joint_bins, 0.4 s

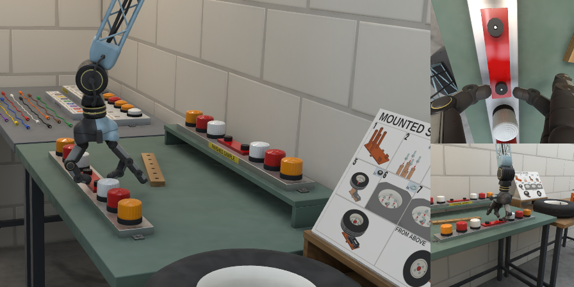R joints 11 82 12 120 25 -28 -10, 467 23 893, 8 0 -100, 92 -39 8, 39, tips 0 -32 159, 30 111 168, 0 30 160, -30 110 169. Torso joints 934. Camera -478 -1518 1448, 64 73 -24, 76 -65 5

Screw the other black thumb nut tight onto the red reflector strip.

119 101 123 146 133 143 123 116 128 119 143 128 128 128 128 136 142 128 134 123 128
